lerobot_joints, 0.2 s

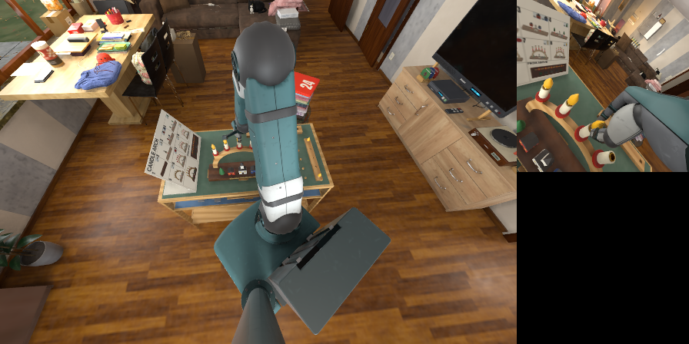R joints 21 22 132 -11 0, 497 -156 1046, 0 0 -100, 93 -37 0, 4, tips 16 32 124, 16 58 125, 7 44 70. Torso joints 775. Base. Camera -9 130 1709, 38 -31 -87, -63 -77 0
{"j1.pos": 21.5, "j2.pos": 22.2, "j3.pos": 132.2, "j4.pos": -11.4, "j5.pos": 0.0, "grip.pos": 5, "thumb_x.pos": 15.5, "thumb_y.pos": 31.8, "thumb_z.pos": 124.2, "index_x.pos": 16.2, "index_y.pos": 58.2, "index_z.pos": 125.4, "middle_x.pos": 6.8, "middle_y.pos": 44.3, "middle_z.pos": 70.0, "t1.pos": 774.6, "forward.pos": 0.0, "left.pos": 0.0, "turn_left.pos": 0.0}

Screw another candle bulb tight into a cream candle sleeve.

{"j1.pos": 21.3, "j2.pos": 22.2, "j3.pos": 132.1, "j4.pos": -11.4, "j5.pos": 0.1, "grip.pos": 10, "thumb_x.pos": 16.5, "thumb_y.pos": 27.8, "thumb_z.pos": 124.2, "index_x.pos": 15.2, "index_y.pos": 64.2, "index_z.pos": 125.4, "middle_x.pos": 6.8, "middle_y.pos": 44.2, "middle_z.pos": 69.2, "t1.pos": 774.6, "forward.pos": 0.0, "left.pos": 0.0, "turn_left.pos": 0.0}
